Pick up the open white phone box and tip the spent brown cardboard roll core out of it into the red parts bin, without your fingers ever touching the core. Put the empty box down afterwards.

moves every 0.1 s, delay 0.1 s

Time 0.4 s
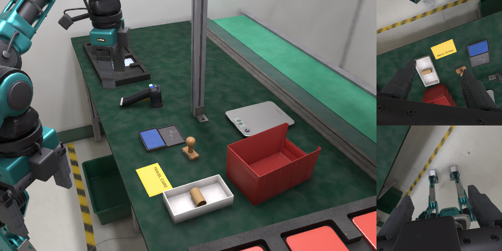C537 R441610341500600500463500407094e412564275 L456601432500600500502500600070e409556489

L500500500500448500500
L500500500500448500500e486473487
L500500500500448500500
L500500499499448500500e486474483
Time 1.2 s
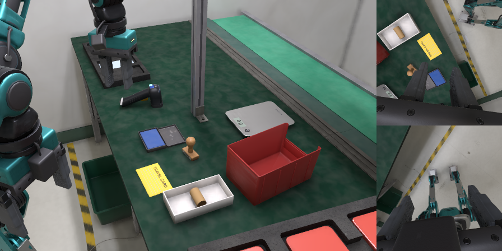C537 R441610341500600500463500407094e412564275 L459607431502600494403503526038e401537479

L523545488489487497500e523514506
L522547488488487497500e525516505
L521548488488486498500
L520548489488486498500
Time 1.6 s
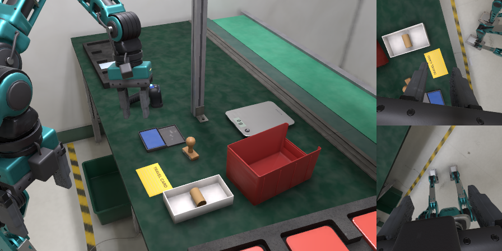C537 R441610341500600500463500407094e412564275 L469627426508597478400509504038e411544482

L519548489487487498500
L518548488487487499500
L517548487487488500500
L517549487487488500500
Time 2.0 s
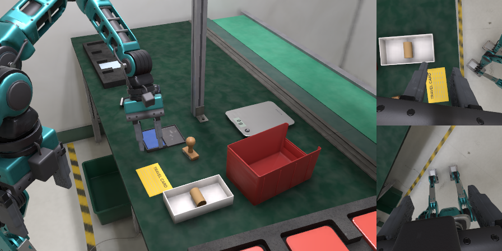C537 R441610341500600500463500407094e412564275 L477649421515591462402508481038e423558485

L515547487488488500500
L513545487489490501500
L511539489492493501500
L507531491495495500500
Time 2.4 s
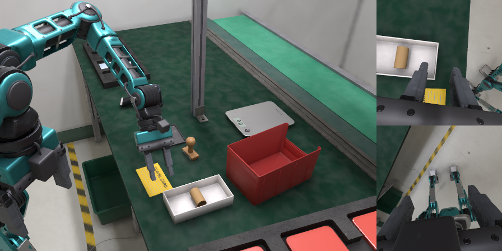C537 R441610341500600500463500407094e412564275 L483670415520584449406501465038e426586489

L504519494497497500500
hold
hold
L500501500
